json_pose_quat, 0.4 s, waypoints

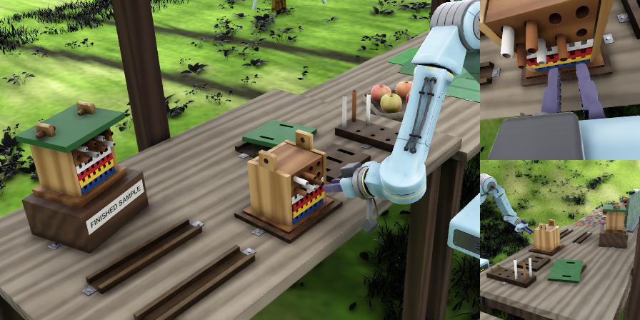R 352 457 108, 90 0 -44, 0 -100 1, 19. Base. Camera -295 1334 771, 64 -60 -47, -71 -70 -8
{"arm": {"position": [0.352, 0.457, 0.108], "rotation": [0.002, 0.848, 0.003, 0.531], "gripper": 0.019}, "base": [0.000, 0.000, 0.000]}

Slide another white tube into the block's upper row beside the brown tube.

{"arm": {"position": [0.332, 0.403, 0.131], "rotation": [0.001, 0.888, 0.004, 0.461]}}
